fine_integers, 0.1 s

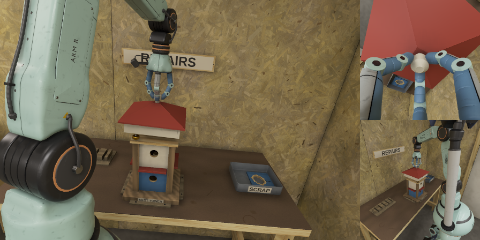R 402 -140 400, 0 2 -100, 100 0 0, 21, tips 0 -19 146, 16 9 146, -16 9 146. Base. Camera -339 -224 610, 93 -1 -37, 3 -100 9
40232,-14041,40004,-22128,-22080,-142,2110,0,-1918,14567,1619,908,14568,-1560,880,14632,0,0,0

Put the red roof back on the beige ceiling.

40272,-14383,39388,-22200,-22093,-79,616,0,508,13223,-1365,-778,12296,1620,-1000,12238,1,3,0
